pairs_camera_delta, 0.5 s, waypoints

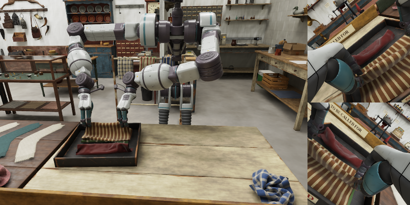R -366 117 1145, 1 98 20, 13 19 -97, 0, tips 22 50 152, 30 69 154, 6 65 153. L -161 117 1134, 2 97 26, 15 -26 95, 0, tips 22 -51 152, 29 -69 154, 6 -66 153. Base. Camera 1402, -2 -93 -36

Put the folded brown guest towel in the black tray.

R: position x=+0 y=+5 z=+21 rotation rx=-1.8 ry=-0.1 rz=+0.3 thumb thumb_x=+2 thumb_y=+18 thumb_z=-7 index index_x=-1 index_y=-16 index_z=-6 middle middle_x=+0 middle_y=-3 middle_z=-1 | L: position x=+1 y=+4 z=+21 rotation rx=+0.1 ry=+0.0 rz=+0.0 thumb thumb_x=+2 thumb_y=-18 thumb_z=-7 index index_x=-1 index_y=+15 index_z=-6 middle middle_x=+0 middle_y=+3 middle_z=-2 | base forward=+0 left=+0 turn_left=+0.0
